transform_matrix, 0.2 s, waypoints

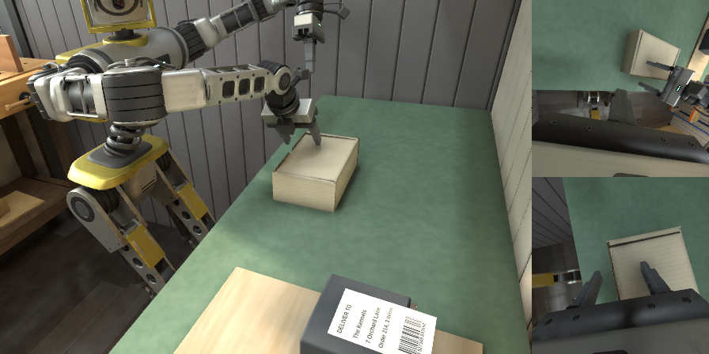R 457 69 79, 12 51 -85, 99 0 14, 68. L 421 227 202, 17 -42 -89, -1 -91 42, 0. Base. Camera 751 -729 492, -38 77 -52, 91 42 -4
right matrix: -0.070 0.991 0.116 0.457 0.861 0.002 0.508 0.069 0.503 0.136 -0.854 0.079; gripper: 0.068
left matrix: 0.985 -0.007 0.171 0.421 0.067 -0.906 -0.418 0.227 0.158 0.424 -0.892 0.202; gripper: 0.000
base: 0.000 0.000 0.000

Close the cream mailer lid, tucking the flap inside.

right matrix: -0.064 0.992 0.106 0.457 0.865 0.003 0.501 0.068 0.497 0.124 -0.859 0.083
left matrix: 0.985 -0.007 0.172 0.421 0.067 -0.905 -0.419 0.227 0.158 0.424 -0.892 0.201
